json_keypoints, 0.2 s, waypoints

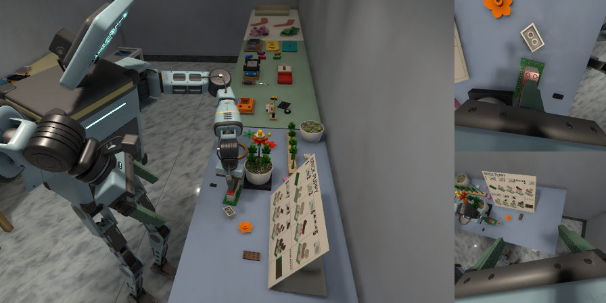R 528 -245 1323, 40 41 -82, 71 -70 0, 110. L 435 239 862, 0 0 -100, -98 -21 0, 0. Base. Camera 855 -510 1753, -39 67 -63, 88 47 -3
{"right": {"points": [480.1, -293.9, 1421.0, 482.2, -198.9, 1323.1, 574.7, -290.3, 1322.7]}, "left": {"points": [434.9, 238.9, 981.8, 425.6, 237.2, 861.8, 445.2, 241.4, 861.9]}, "base": [0.0, 0.0, 0.000]}

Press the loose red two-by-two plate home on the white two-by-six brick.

{"right": {"points": [479.6, -293.8, 1420.7, 483.2, -198.5, 1323.1, 574.5, -291.0, 1322.7]}, "left": {"points": [434.8, 238.6, 971.8, 425.5, 237.2, 851.8, 445.3, 241.4, 851.9]}, "base": [0.0, -0.1, 0.000]}
